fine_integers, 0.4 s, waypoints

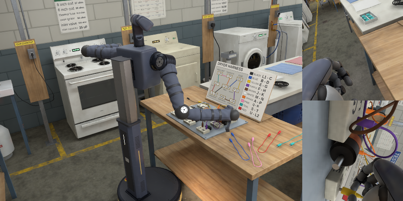R 409 -509 44, 89 -2 -45, 4 100 3, 0, tips 17 35 106, 18 56 109, 6 45 62, -10 43 56, -22 41 51. L 319 433 271, -6 -33 -94, -99 17 0, 13, tips 17 -27 106, 18 -67 108, 6 -44 74, -10 -40 66, -21 -39 60. Base. Camera -1026 -1407 865, 58 72 -38, 75 -65 -8
40881,-50914,4408,589,20377,122,21,1679,3507,10642,1850,5558,10868,642,4497,6248,-1013,4287,5581,-2174,4138,5099,31851,43286,27092,18439,-21859,3222,1347,1717,-2677,10635,1759,-6684,10798,630,-4363,7448,-1011,-3973,6580,-2148,-3912,5975,0,0,0

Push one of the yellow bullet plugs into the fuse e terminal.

40767,-51044,3194,610,20443,139,0,2061,5874,8970,2450,3245,8880,639,4501,6243,-1060,4259,5590,-2101,4053,5174,31921,43188,27095,18440,-21859,3204,1341,1718,-2660,10624,1757,-6696,10804,626,-4369,7415,-1016,-3979,6490,-2074,-3911,5925,-23,-1,2
